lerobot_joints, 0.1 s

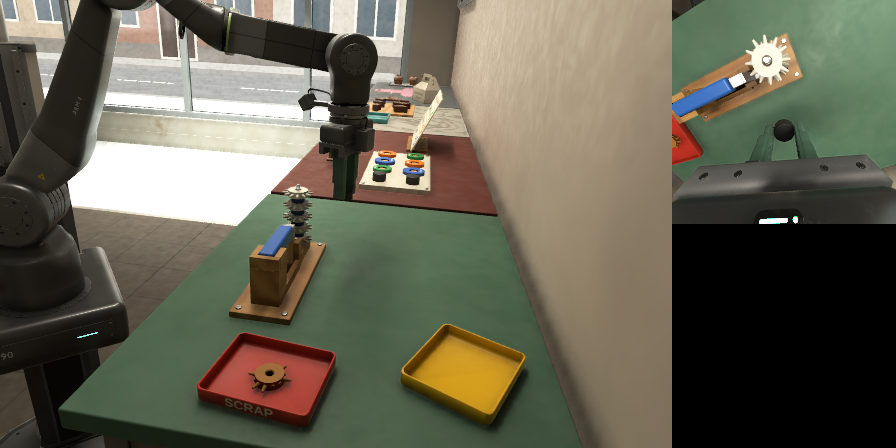R joints -67 36 62 0 81 -142, 343 494 1004, 0 0 -100, -48 88 0, 28. Torso joints 377. Base. Camera 1022 42 1277, -78 50 -38, 53 85 4
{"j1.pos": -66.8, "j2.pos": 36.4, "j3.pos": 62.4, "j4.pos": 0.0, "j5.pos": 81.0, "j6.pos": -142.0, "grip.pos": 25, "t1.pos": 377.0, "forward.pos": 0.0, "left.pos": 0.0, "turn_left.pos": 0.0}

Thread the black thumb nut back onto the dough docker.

{"j1.pos": -68.0, "j2.pos": 33.5, "j3.pos": 65.8, "j4.pos": 0.1, "j5.pos": 80.8, "j6.pos": -149.8, "grip.pos": 18, "t1.pos": 376.9, "forward.pos": 0.0, "left.pos": 0.0, "turn_left.pos": 0.0}
